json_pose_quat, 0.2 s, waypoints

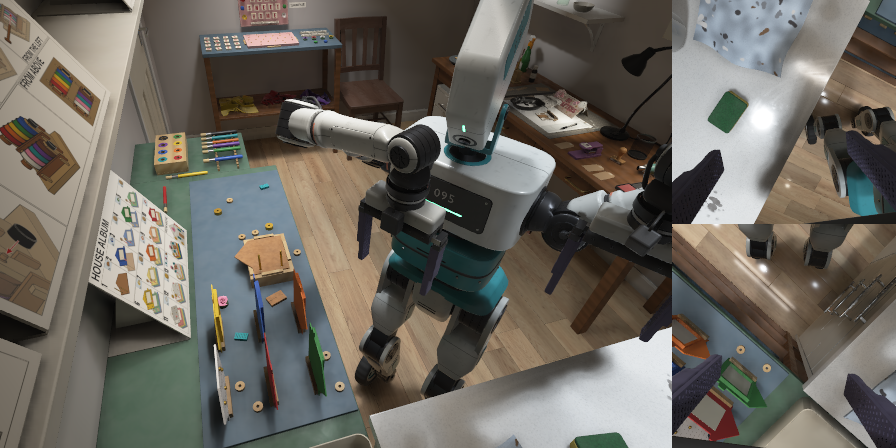R 373 19 339, 0 0 -100, 0 100 0, 128. L 288 334 402, 0 0 -100, 0 -100 0, 128. Base. Camera 869 260 912, -60 -46 -65, -63 78 3
{"right": {"position": [0.373, 0.019, 0.339], "rotation": [0.000, 0.000, -1.000, -0.001], "gripper": 0.128}, "left": {"position": [0.288, 0.334, 0.402], "rotation": [0.000, -1.000, 0.000, 0.000], "gripper": 0.128}, "base": [0.000, 0.000, 0.000]}

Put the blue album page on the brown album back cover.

{"right": {"position": [0.372, 0.019, 0.339]}, "left": {"position": [0.287, 0.335, 0.403]}, "base": [0.058, 0.000, 0.001]}
